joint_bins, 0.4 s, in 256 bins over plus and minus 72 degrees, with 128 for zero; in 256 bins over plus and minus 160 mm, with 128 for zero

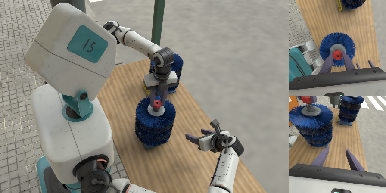R joints 99 47 -107 84 -42 55 -66, 540 -120 167, 6 70 -71, 100 -9 0, 72. L joints 113 20 -89 94 -68 98 153, 415 44 275, 0 0 -100, 97 -23 0, 38. Torso joints 325. Base. Camera 15 -522 1078, 34 58 -74, 89 -45 6

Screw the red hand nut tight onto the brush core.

128 128 128 128 128 128 128 143 127 128 127 129 127 127 129 56 128 128 128 128
